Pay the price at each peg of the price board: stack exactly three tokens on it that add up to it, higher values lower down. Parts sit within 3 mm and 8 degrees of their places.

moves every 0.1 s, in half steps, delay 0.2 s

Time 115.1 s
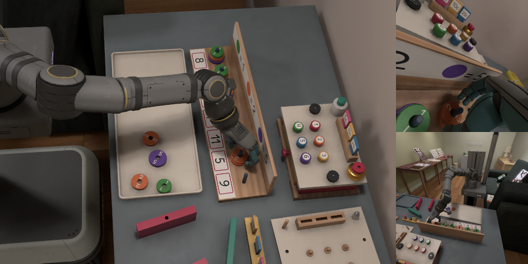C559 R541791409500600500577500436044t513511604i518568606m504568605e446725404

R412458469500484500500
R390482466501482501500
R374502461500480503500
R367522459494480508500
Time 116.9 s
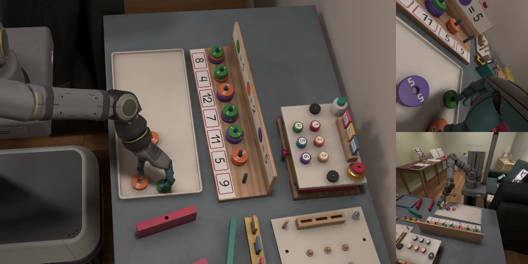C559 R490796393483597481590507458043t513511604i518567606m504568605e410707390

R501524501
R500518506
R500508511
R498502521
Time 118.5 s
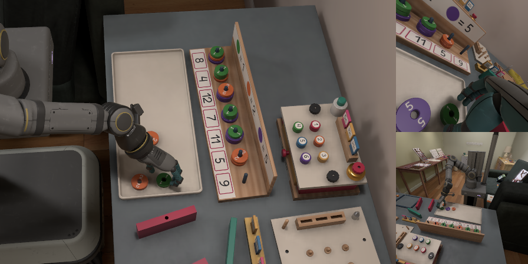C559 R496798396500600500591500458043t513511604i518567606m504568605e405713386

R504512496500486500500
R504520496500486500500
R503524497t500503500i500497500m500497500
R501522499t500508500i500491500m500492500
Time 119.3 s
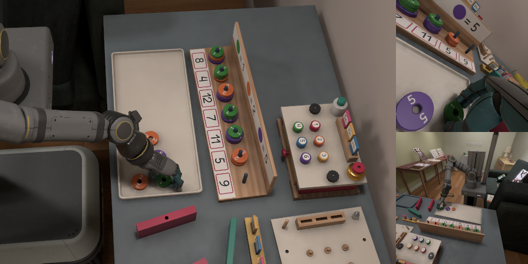C559 R497802395500600500594500465030t512517605i518560606m504559605e406716385

R500498500t501510498
R503476500500502500500t501511498i500491498m500496500
R507450502500504500500e492472512
R528428510500510500500
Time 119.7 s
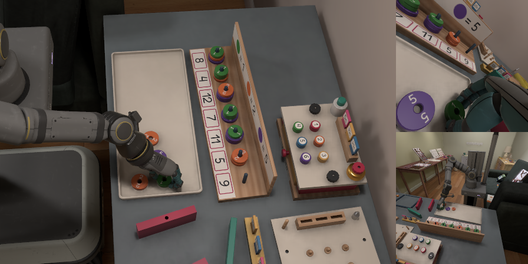C559 R497802395500600500594500465030t512519604i518561605m504560605e406715385

R553424519500516500500
R585434530500520500500
R609446539500524500500
R627464544500526500500
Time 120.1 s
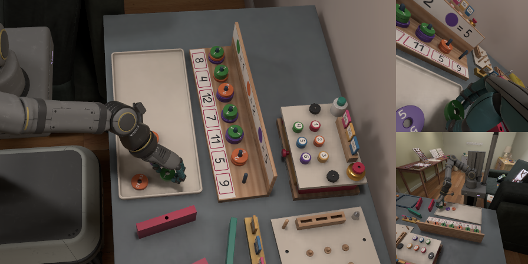C559 R501792397500600500591500459029t512518604i518561605m504559605e410710388

R637478545500528500500
R638492544500528500500
R633502541499528499500
R613508534499524499500
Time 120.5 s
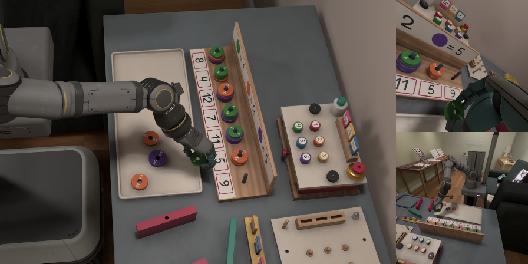C559 R521786403499600501585501447029t512518604i518561605m504559605e430714395

R591512528499518499500
R556510516
R529506508499506499500
hold
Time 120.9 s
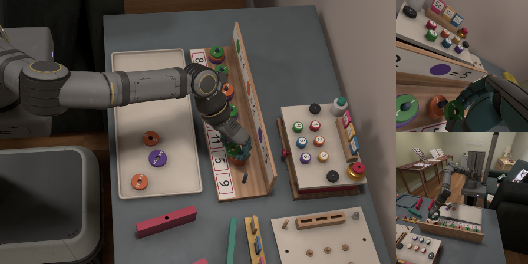C559 R541787409499600501577501436029t512518604i518561605m504559605e445722404

hold
hold
hold
hold
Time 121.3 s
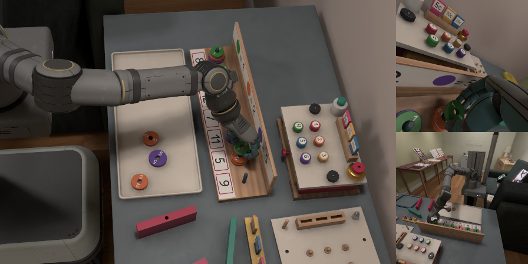C559 R542787410500600500576500435029t512518604i518561605m504559605e446723405

R499498499
R500498497
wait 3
R499512501
R497524500
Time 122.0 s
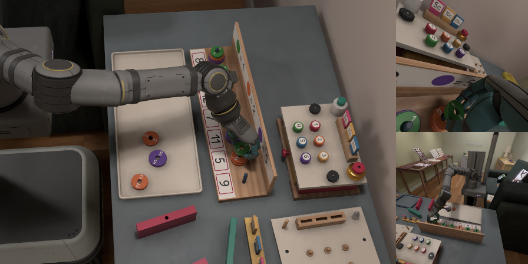C559 R542787409500600500576500435029t512518604i518561605m504559605e446723405

R497534500
R499536501t502508499i499494499m500498499
R500530500t501503500i500498500m500499500
R500522500t500499500i500501500m500501500
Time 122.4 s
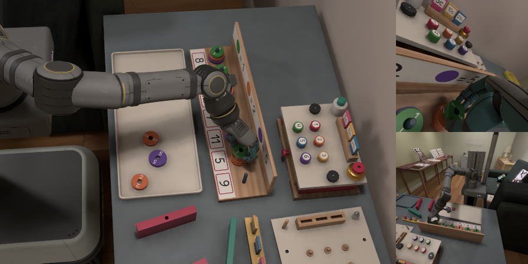C559 R541792409500600500576500435029t512518605i518561605m504559605e446725404

R500512500t499499500i500501500m500502500
Rt499498500i500502500m500502500
Rt500498500i500502500m500503500
Rt500495500i500505500m500506500
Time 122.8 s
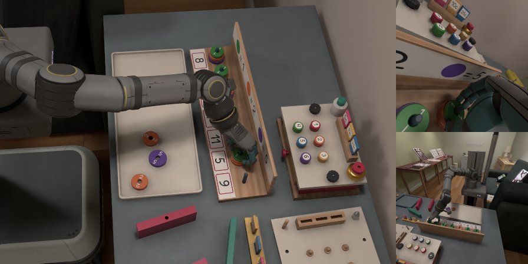C559 R541794409500600500576500435034t512516605i518563606m503561605e447726404

hold
hold
hold
R499474499t501496500i500503500m500504500
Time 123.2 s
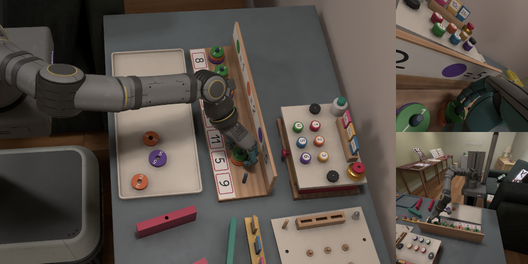C559 R541795410500600500576500435043t512512605i518567606m503567605e447726404

R494448500i500504500m500504500
R477430499
R456428500
R431442499m500501500
R408460500
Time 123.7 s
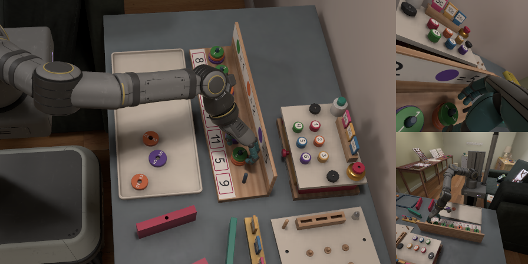C559 R540787409500600500576500435050t513508605i518571606m503570605e443721403

R390486501
R375508500
R370528500
R370546500
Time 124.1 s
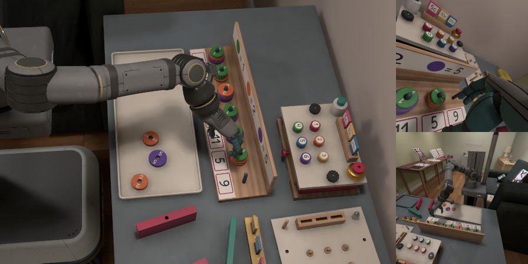C559 R525781410501600500576499435050t513508605i518571606m503571605e431711397

R377558502
R387566501
R404564502
R423556502
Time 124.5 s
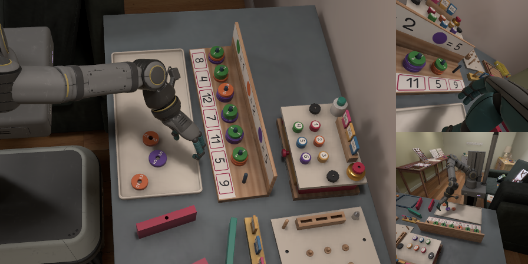C559 R505788410501600500576499435050t513508605i518571606m503571605e418707393

R452538504
hold
hold
hold
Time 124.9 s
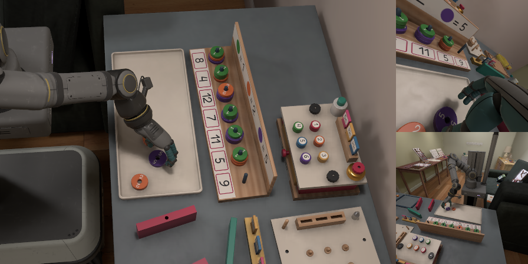C559 R493797410500600500576500435050t513508605i518571606m503571605e414707392

hold
R503514497
R503528497t500502500i499498500m500497500
R503534497t500508500i499493500m500492500
R501528499t500511500i500489500m500489500
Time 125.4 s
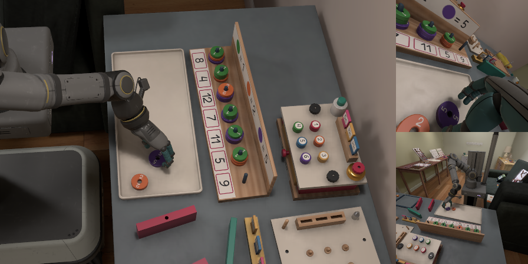C559 R492798410500600500576500435050t513508605i518571606m503571605e415708391

R501518499t500502500i500499500m500499500
Rt500505499i500497499m500500499
Rt500510498i500495499m500499499
R500498500i500494499
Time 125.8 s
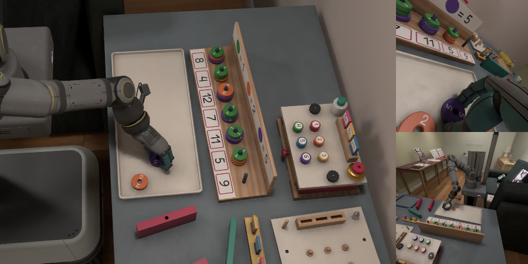C559 R493802410500600500576500435040t513513605i518566606m503565605e417710390

R500476500t501511499i500492499m500496500
R504450499i499491499m500495500
R523432492
R544430486t501511498
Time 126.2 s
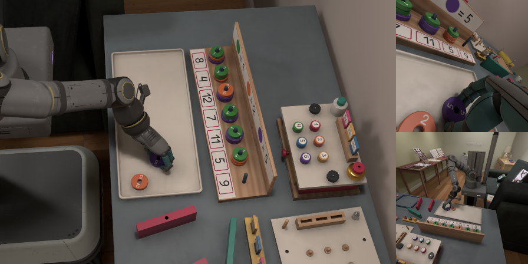C559 R493801409500600500576500435037t513515605i518566605m503564605e415708391

R573440479500502500500
R595450473500504500500
R615464468500506500500
R626474463500506500500
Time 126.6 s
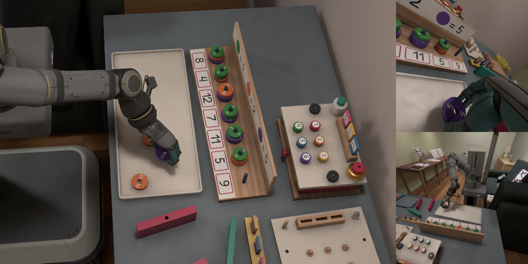C559 R500790407500600500576500434037t513515605i517565605m503563605e417705394

R632486460500506500500
R635494460
R630500462499504499500
R622506464499504499500
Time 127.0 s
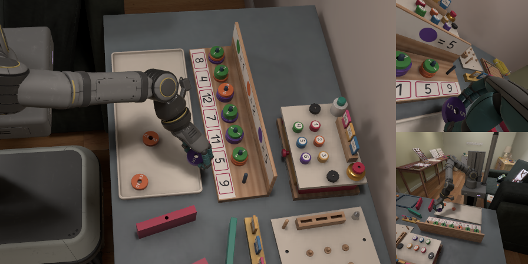C559 R520786401499600501573501432036t513515605i517565605m503563605e430713396

R605506469499504499500
R583508475499504499500
R553506484
R527504491
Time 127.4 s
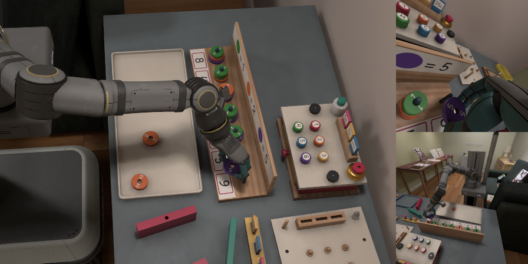C559 R539786396499600501572501430036t513515605i517565605m503563605e444724402

hold
hold
hold
R499512499
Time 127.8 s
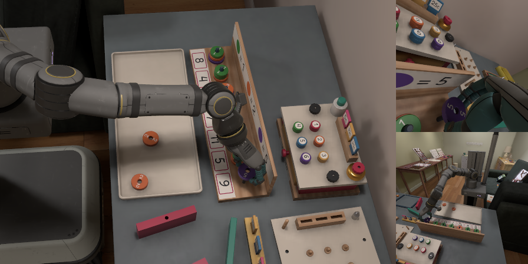C559 R544787394500600500571500430036t513515605i517565605m503563605e446726404

R496524498
R496540498
R497548500
R500550500
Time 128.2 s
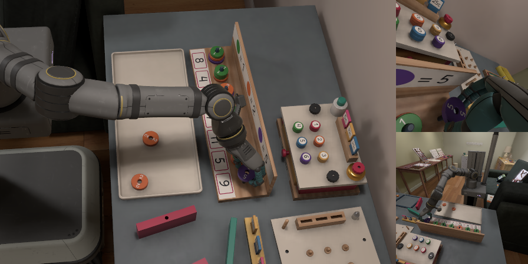C559 R544791394500600500571500430036t513515605i517565605m503563605e446727403

R500548500t501508499i500494499m500497499
R500536500t500503500i500498500m500499500
R500526500t500499500i500501500m500501500
Rt500499500m500502500
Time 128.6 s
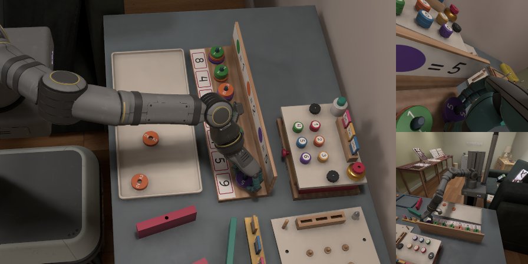C559 R544798394500600500571500430037t513514605i518565605m503563605e447731403

Rt500498500i500502500m500502500
Rt500498500i500503500m500503500
Rt500494500i500506500m500508500
Rm500509500
Rt500496500m501508500
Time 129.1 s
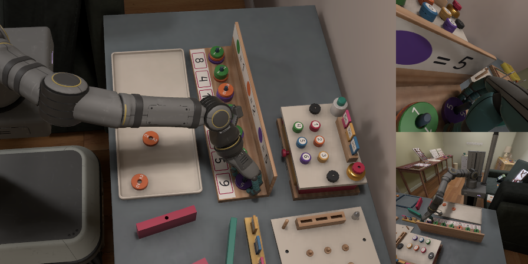C559 R544799394500600500571500430042t513512605i518568605m503565605e448732403

Ri500501500m501506500
R500490500500498500500i500499500
R500474500500496500500
R492456500500492500500m500499500
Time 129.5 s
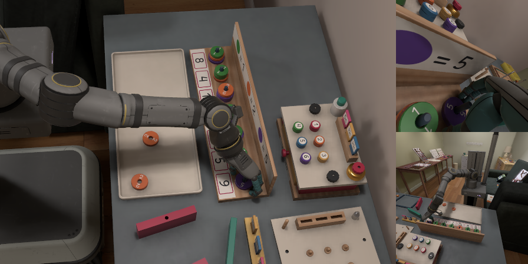C559 R544799394500600500571500430053t513507605i518572605m504573605e447732403

R475444499500486500500t500501500m500497500
R453440499500482500500t500503500i500498500m500495500
R428444498500478500500t500501500i500499500m499500500
R405458500500476500500t500505500i500496500m500499500e406432451
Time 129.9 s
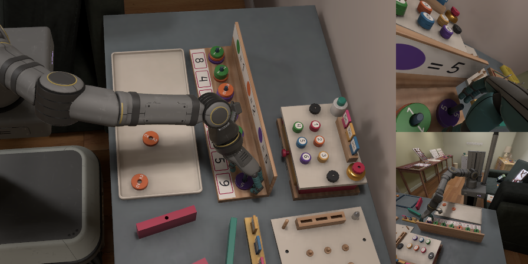C559 R542793394500600500575500433052t513507605i518571605m504573605e443726400

R385474499501474501500t500499500i500499500
R370492500501472501500t500503500i500497500m500497500
R358508500501470501500t500499500i500501500m500498500
R353522500501470501500t500502500i500498500m500499500
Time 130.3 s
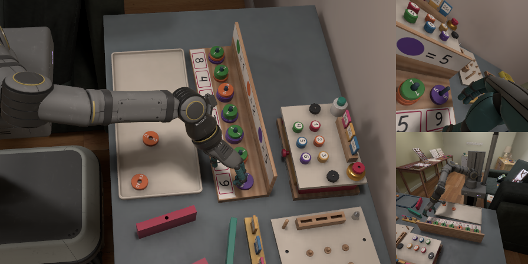C559 R527786394501600500583499444048t513510605i518569605m504571605e427716392

R354532501501470501500t500499500i500501500m500499500
R361538500501472501500
R373540500501476501500
R390538501501478501500
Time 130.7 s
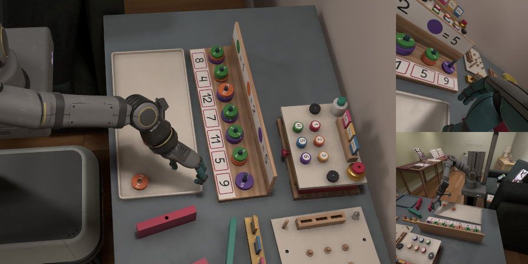C559 R504790393501600500591499458046t513510605i518568606m504570605e406710388

R408534503501482501500
R433526501
hold
R484506501
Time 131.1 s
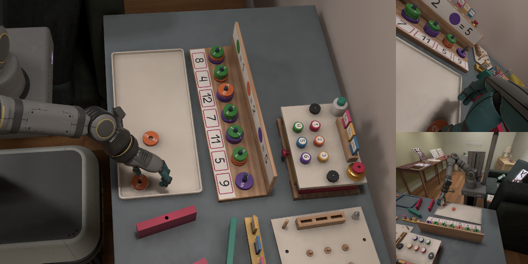C559 R486796394500600500595500470047t513509605i518569605m504569605e392708389

hold
R501500501500498500500
hold
hold
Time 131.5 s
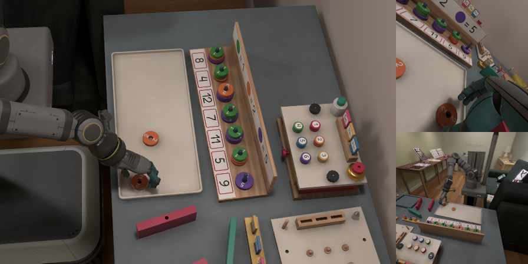C559 R482797394500600500596500471047t513509605i518569605m504569605e391708389

R501516501e500518489
R501532501t500502500i500497500m500497500e504532480
R501536501t500507500i500492500m500492500e505536479
R503530500t500511500i500489500m500488500e505528485
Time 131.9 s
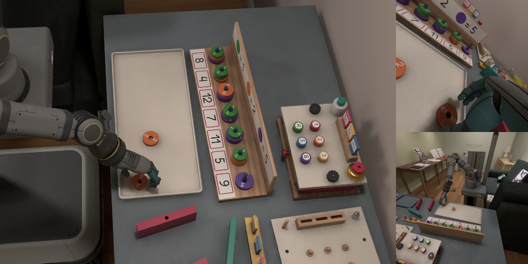C559 R482798394500600500596500472047t513509605i518569605m504569605e391710388

R501518499t500502500i500499500m500499500e503516492
Rt500505499i500497499m500500499e502508496
Rt501510498i500495499m500500499
R501498499i500493499m500498499
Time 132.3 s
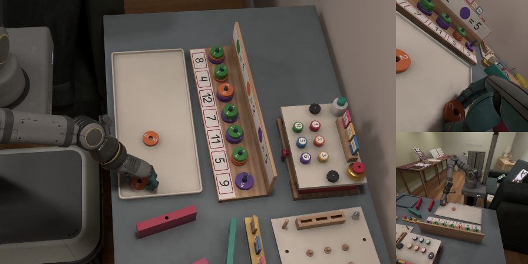C559 R483802394500600500596500472036t513514605i518563606m504562605e392713386

R503476500500504500500t501511498i500492499m500496500
R510450499500506500500t501511498i500491498
R531428501500512500500e516452526
R558422501499516501500m500497499e539460521
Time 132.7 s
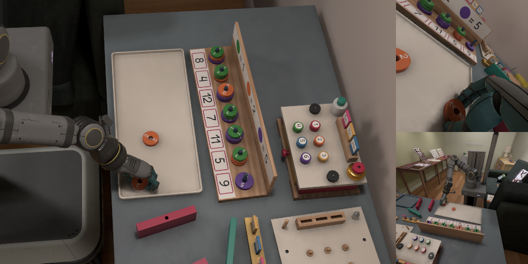C559 R483800394500600500596500470033t513516604i518562605m504561605e392711387

R595430503500522500500
R620442504500526500500
R639458503500532500500
R647474503500534500500
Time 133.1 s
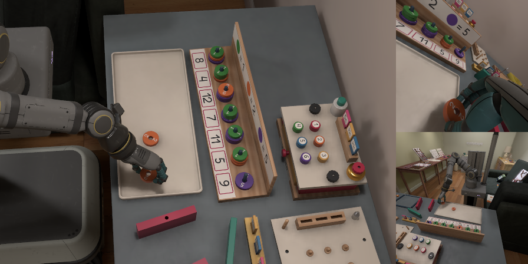C559 R492789394500600500593500462033t513516604i518562605m504561605e401706390

R651486502500536500500
R653498501499536499500
R650506501499534499500
R646512502499530499500
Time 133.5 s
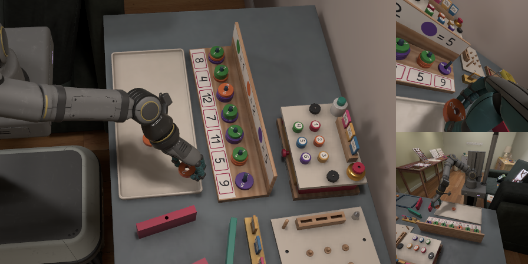C559 R519784394499600501582501443033t513516604i518562605m504561605e423712392

R624516502497524500500
R599516501497518500500
R562512500497512500500
hold
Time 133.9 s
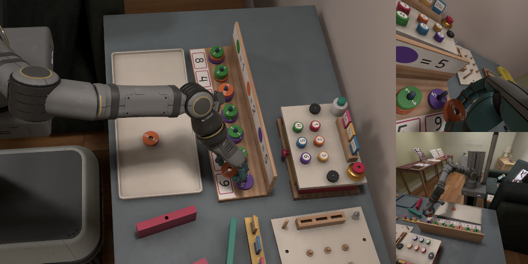C559 R540786394499600501573501432033t513516604i518562605m504561605e443723401

hold
hold
hold
hold
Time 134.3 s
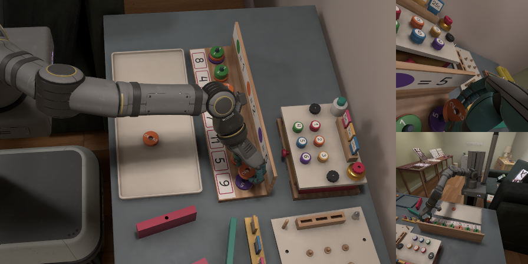C559 R544787394499600500571500430033t513516604i518562605m504561605e447726404

R499512499
R497522497
R497534497
R499538499
R500538500
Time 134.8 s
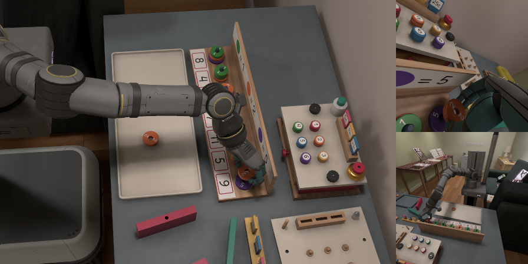C559 R544789394499600500571500430033t513516604i518562605m504561605e447727404

R500536500t501508499i499494499
R500526500t500503500i500498500m500499500
R500518500t500499500i500501500m500501500
Rt500499500i500501500m500502500
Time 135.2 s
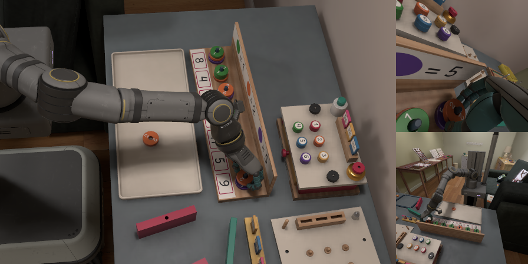C559 R544795394500600500571500430033t513515605i518562605m504561605e447730404

Rt500498500i500502500m500502500
Rt500498500i500502500m500503500
Rt500495500i500505500m500506500
Rt500496500
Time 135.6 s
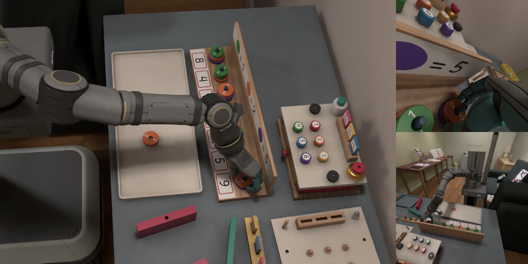C559 R544797394500600500571500430037t513513605i518564605m503563605e448730404

Rm500504500
Rt500499500
R500486500
R500460500
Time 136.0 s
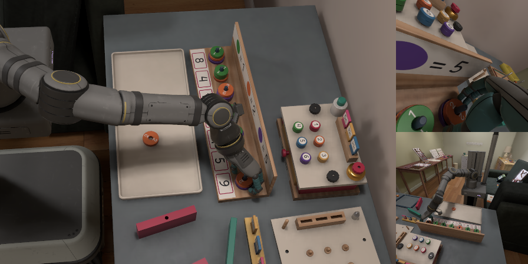C559 R544797394500600500571500430047t513509605i518569605m503569605e448730404

R488440505
R471432513
R448438526
R426452538e443428476
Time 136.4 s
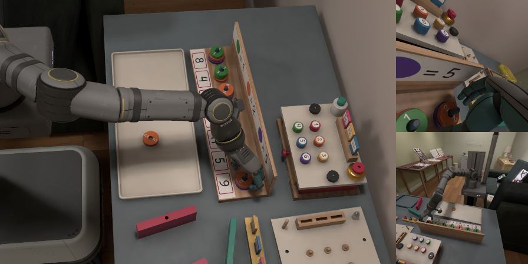C559 R542790394500600500571500430047t513509605i518569605m503569605e445726403

R407468550e433424477
R391486556e429426481
R380502562
R373518565
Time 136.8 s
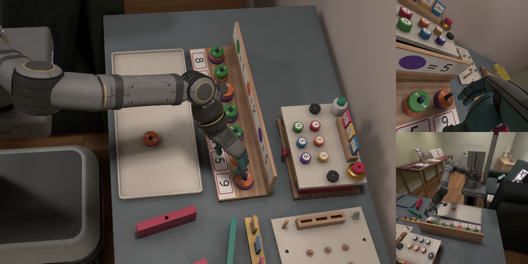C559 R529783401500600499571499430047t513509605i518569605m503569605e436714399

R371530567
R373538568
R378544566
R387548560
